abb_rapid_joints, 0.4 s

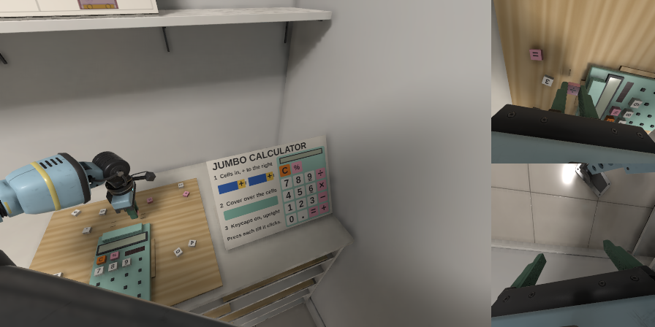R joints -3 28 -50 52 -163 22 -102, 40 -337 445, 1 0 -100, 62 79 0, 110. L joints 66 67 -74 89 -106 76 -36, 426 477 867, -2 6 -100, -86 -52 -1, 21. Torso joints 505. Base. Head 12 41. Camera 112 18 1439, 74 16 -66, 21 -98 0
T_ROB_R: MoveAbsJ [-2.9,28.2,-50.3,52.1,-163.2,22.2,-101.8], vmax, fine, tool0;
T_ROB_R: g_MoveTo 110.0;
T_ROB_L: MoveAbsJ [66.4,67.2,-74.3,89.1,-105.5,76.3,-36.3], vmax, fine, tool0;
T_ROB_L: g_MoveTo 21.1;
Set_torso [505.2];
Set_base [0.0,0.0,0.0];
Set_head [12.0,41.0];

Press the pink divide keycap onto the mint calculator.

T_ROB_R: MoveAbsJ [-2.9,28.3,-50.4,52.1,-163.1,22.2,-101.8], vmax, fine, tool0;
T_ROB_L: MoveAbsJ [61.2,71.9,-72.4,102.4,-105.2,76.7,11.1], vmax, fine, tool0;
T_ROB_L: g_MoveTo 0.1;
Set_base [0.0,0.1,0.0];
